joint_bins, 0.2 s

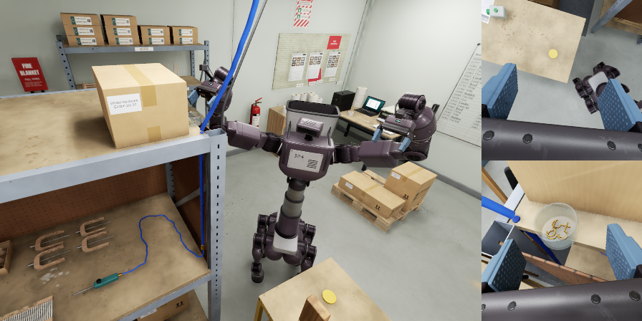R joints 101 79 -33 75 -123 97 24, 556 -508 1767, 84 -31 -44, -34 -94 0, 94. L joints 113 72 -51 82 -70 105 7, 510 255 1692, 43 -29 -85, -66 -75 -8, 94. Torso joints 374. Camera 1471 -147 2113, -83 -16 -54, -23 97 6

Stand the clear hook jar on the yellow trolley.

128 124 126 121 128 127 127 255 128 128 128 127 128 128 128 255 128
